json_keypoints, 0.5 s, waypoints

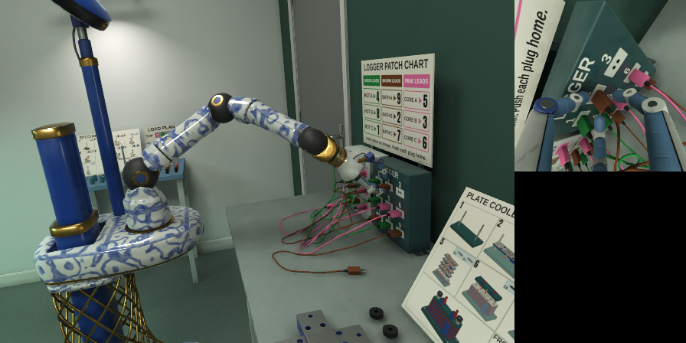R 769 -213 187, 79 -3 -62, -62 0 -79, 41, tips 0 -26 146, 26 14 147, -26 14 147. Base. Camera 256 -1191 547, 14 95 -26, 98 -18 -10
{"arm": {"points": [674.3, -209.7, 261.1, 787.5, -212.8, 211.1, 749.8, -212.7, 163.0], "thumb": [0.0, -26.4, 146.0], "index": [26.4, 14.3, 146.7], "middle": [-25.7, 13.8, 146.5]}, "base": [0.0, 0.0, 0.000]}

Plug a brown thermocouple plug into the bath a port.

{"arm": {"points": [606.5, -235.8, 256.6, 717.9, -249.9, 204.7, 680.7, -246.0, 158.2], "thumb": [0.0, -27.7, 146.7], "index": [24.4, 14.1, 146.6], "middle": [-24.0, 13.7, 146.4]}, "base": [-0.1, 0.0, 0.000]}
